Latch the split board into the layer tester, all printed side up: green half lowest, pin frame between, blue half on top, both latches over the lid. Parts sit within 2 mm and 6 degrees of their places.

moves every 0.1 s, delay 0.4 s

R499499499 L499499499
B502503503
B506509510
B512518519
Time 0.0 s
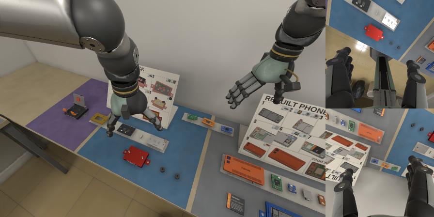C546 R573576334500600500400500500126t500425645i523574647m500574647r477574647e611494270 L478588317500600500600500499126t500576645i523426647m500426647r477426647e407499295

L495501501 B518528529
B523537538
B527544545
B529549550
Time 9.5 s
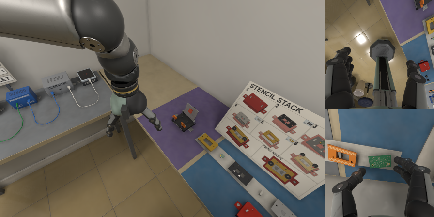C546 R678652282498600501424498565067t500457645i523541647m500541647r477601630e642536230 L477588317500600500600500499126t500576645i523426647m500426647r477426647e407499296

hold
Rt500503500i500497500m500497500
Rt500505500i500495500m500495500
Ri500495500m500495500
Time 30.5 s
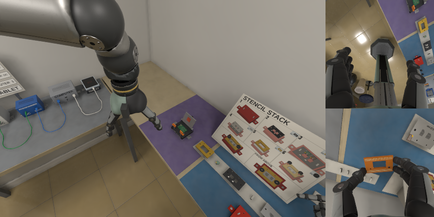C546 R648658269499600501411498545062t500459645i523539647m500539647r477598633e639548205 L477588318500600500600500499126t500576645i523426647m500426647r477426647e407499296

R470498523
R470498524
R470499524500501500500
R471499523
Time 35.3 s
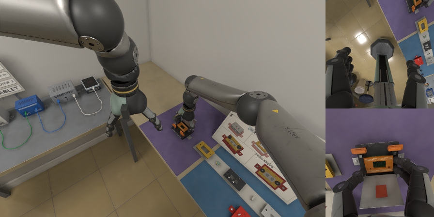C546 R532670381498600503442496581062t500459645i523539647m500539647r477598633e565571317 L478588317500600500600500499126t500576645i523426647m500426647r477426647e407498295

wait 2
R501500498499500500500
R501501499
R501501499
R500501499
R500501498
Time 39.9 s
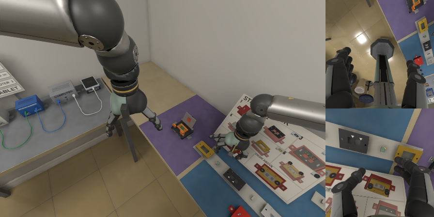C546 R582657326498600502418498558069t500456645i523542647m500542647r477603629e632557277 L478588317500600500600500499126t500576645i523426647m500426647r477426647e407498295

R542499459500498500500
R543499460500498500500
R544499461500498499500t500502500m500499500
R544500460t500505499i500497499m500496499r500497502
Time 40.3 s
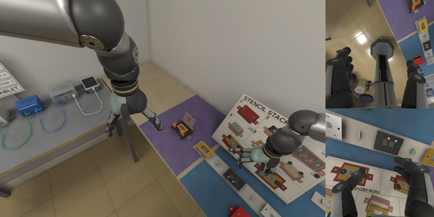C546 R599657310498600501417497555069t500456645i523542647m500542647r477603629e640556258 L477588317500600500600500499126t500576645i523426647m500426647r477426647e407498295

R544500460500499500500t500501500i500499500m500499500r500499500
R545500461r500501499
R545500462i500501500e493495461
R546501462e492497464
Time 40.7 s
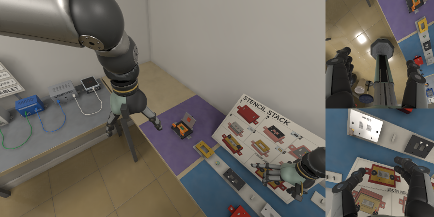C546 R619657292498600502415497553068t500457645i523542647m500542647r477603629e644554233 L477588317500600500600500499126t500576645i523426647m500426647r477426647e407498295

R546502464e492496472
R548503464500502499500e493495479
R549503465500504499500e494498486
R550504467500506499500
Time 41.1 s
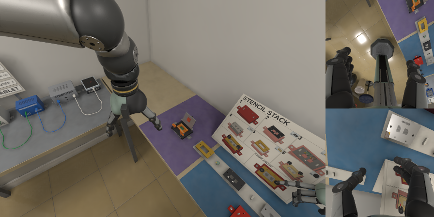C546 R639658275498600502415497552066t500458645i523541647m500541647r477603629e641551212 L477588317500600500600500499126t500576645i523426647m500426647r477426647e407499296

R551505470500508499500
R553506472500510500500
R553508474500511500500
R552508475500512499500e507509519
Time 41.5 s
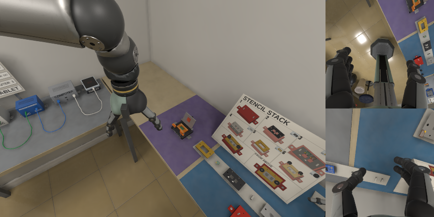C546 R664660259498600502418497557066t500457645i523541647m500541647r477603629e637548201 L477587317500600500600500499126t500576645i523426647m500426647r477426647e407498296

R550508476500512499500e508512524
R545507478500512499500
R535509483499509499500
R521512490499505499500
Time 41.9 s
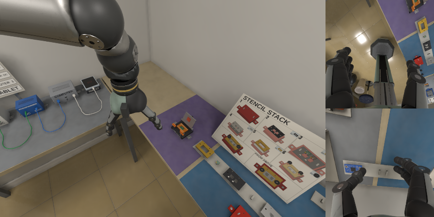C546 R684663248498600502426497568066t500457645i523541647m500541647r477603629e639549205 L477587318500600500600500499126t500576645i523426647m500426647r477426647e407499296

R508510496500502499500
R501504498
hold
hold
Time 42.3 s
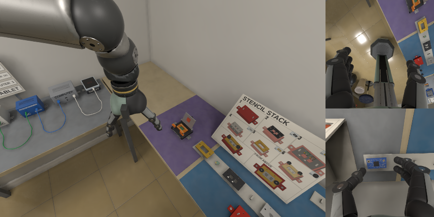C546 R702669240498600502437497578066t500457645i523541647m500541647r477603629e642554217 L477588318500600500600500499126t500576645i523426647m500426647r477426647e406499296

hold
R499499499
hold
hold
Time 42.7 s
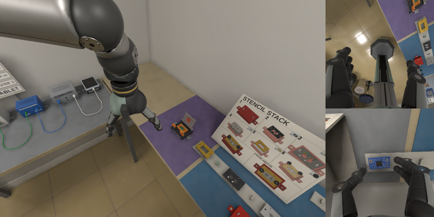C546 R703671239498600502438497579066t500457645i523541647m500541647r477603629e642556220 L477588317500600500600500499126t500576645i523426647m500426647r477426647e406499296

hold
hold
hold
hold
R498498500
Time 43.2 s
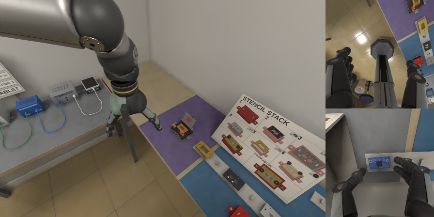C546 R703671239498600502438498579066t500457645i523541647m500541647r477603629e642556220 L477588317500600500600500499126t500576645i523426647m500426647r477426647e406499296

hold
R498498499
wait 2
R499505499
R499511499e500500512
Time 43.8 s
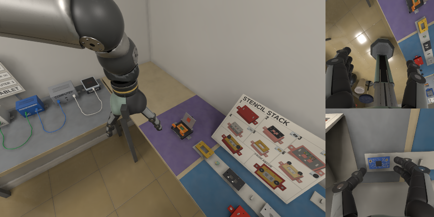C546 R703671240498600502438498578066t500457645i523541647m500541647r477603629e642556220 L477588317500600500600500499126t500576645i523426647m500426647r477426647e406499296

R499511499e501499513
R498509498
R498505499
hold
hold
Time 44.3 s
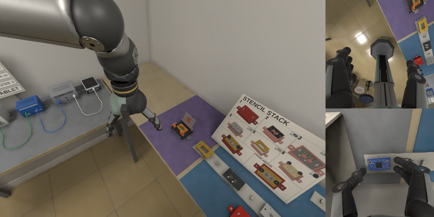C546 R703674240498600502438498578066t500457645i523541647m500541647r477603629e643556223 L477588318500600500600500499126t500576645i523426647m500426647r477426647e406499296

Rt500502500i500498500m500498500
Rt500505500i500495500m500495500
hold
Rt500505500i500495500m500495500
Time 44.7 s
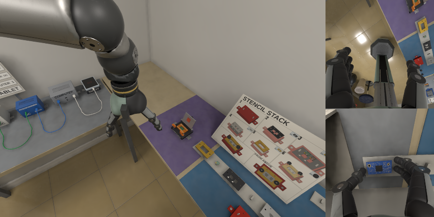C546 R703677239498600502438498578066t500457645i523541647m500541647r477603629e643556224 L477588317500600500600500499126t500576645i523426647m500426647r477426647e406499296

R499498499t500505500i500495500m500495500
Rt500505500i500495500m500495500
Rt500501500i500499500m500499500
Rt500502499i500499499m500499499r500497503
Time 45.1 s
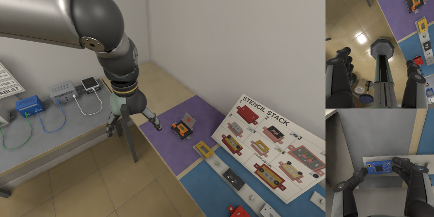C546 R703677239498600502438498579059t500461645i523537647m500537647r477603629e643556224 L477588317500600500600500499126t500576645i523426647m500426647r477426647e406499296

Rr500495504
Rr500495505
Rm500498500
Rt500502500r500497503
hold
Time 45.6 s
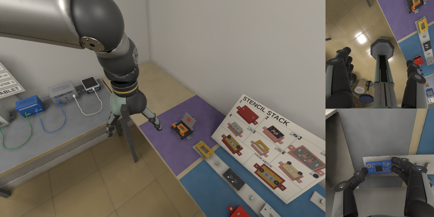C546 R703676239498600502438498578056t500462645i523535647m500536647r477602630e643556224 L477588317500600500600500499126t500576645i523426647m500426647r477426647e406499296

R498497499r500500499
R495487501500499500500
R489477503500497500500e498485484
R473477510500491500500e496479477
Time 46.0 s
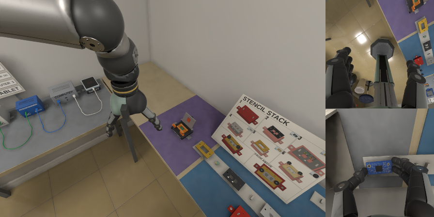C546 R703676239498600502438498578056t500462645i523535646m500536646r477597634e643556224 L477588317500600500600500499126t500576645i523426647m500426647r477426647e406499296

R457482519500484500500e495481472
R449486525500480500500e494486476
R446488526500479500500
R444490527500479501500
